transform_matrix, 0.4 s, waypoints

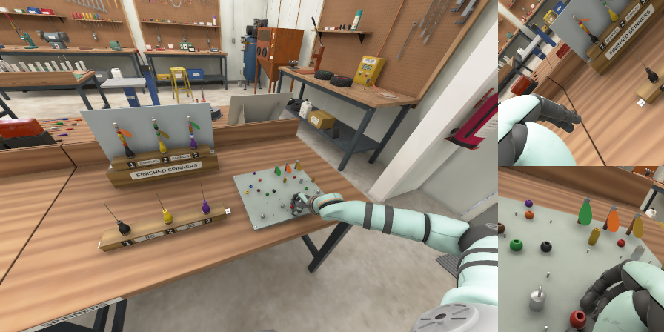R 475 -362 -2, 21 37 -91, 87 -50 0, 14, tips 14 20 91, 14 58 92, 6 37 62. L 307 400 318, 0 0 -100, -100 0 0, 81, tips 13 10 103, 18 -89 104, 3 -90 105. Base. Head -20 32. Camera 152 -31 551, 72 -29 -63, -34 -94 5
right matrix: 0.454 0.866 0.208 0.475 0.784 -0.500 0.368 -0.362 0.422 -0.004 -0.906 -0.002; gripper: 0.014; thumb: 0.014 0.020 0.091; index: 0.014 0.058 0.092; middle: 0.006 0.037 0.062
left matrix: -0.001 -1.000 -0.002 0.307 -1.000 0.001 -0.001 0.400 0.001 0.002 -1.000 0.318; gripper: 0.081; thumb: 0.013 0.010 0.103; index: 0.018 -0.089 0.104; middle: 0.003 -0.090 0.105
base: 0.000 0.000 0.000
head: -0.352 0.551

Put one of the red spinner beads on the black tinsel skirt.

right matrix: 0.454 0.866 0.208 0.475 0.784 -0.500 0.367 -0.362 0.422 -0.004 -0.907 -0.002; gripper: 0.007; thumb: 0.015 0.026 0.091; index: 0.015 0.053 0.092
left matrix: -0.001 -1.000 -0.002 0.307 -1.000 0.001 -0.001 0.401 0.001 0.002 -1.000 0.318
